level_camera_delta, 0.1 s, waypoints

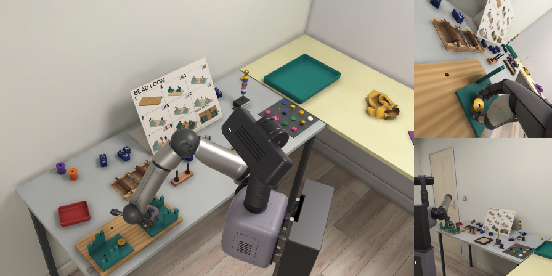R -122 1372 998, 0 100 0, 50 -1 87, 17, tips 7 24 103, 21 53 105, 7 54 105, -8 36 47. Base. Camera 2210, 4 68 73, 100 -7 0

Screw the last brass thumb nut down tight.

R498499500500501500513t501492500i500509500m500507500r500500502 B500500500
